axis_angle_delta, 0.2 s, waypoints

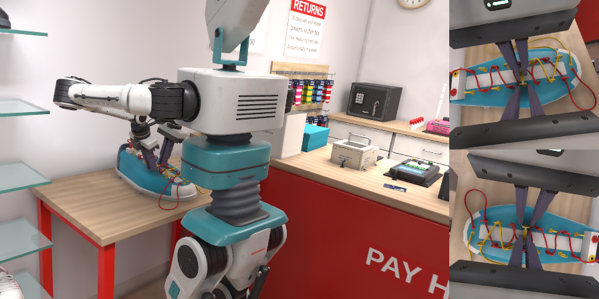R 469 -43 865, 14 19 -97, 98 10 16, 7. L 464 9 860, 18 -41 -90, -98 -9 -16, 20. Base. Camera -769 788 1357, 70 -67 -26, -67 -74 10

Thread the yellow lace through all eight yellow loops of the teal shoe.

right position: 0.0 0.6 0.0; rotation: 0.37 -0.92 -0.15 0.1; gripper: 0.0
base: 0.0 0.0 0.0
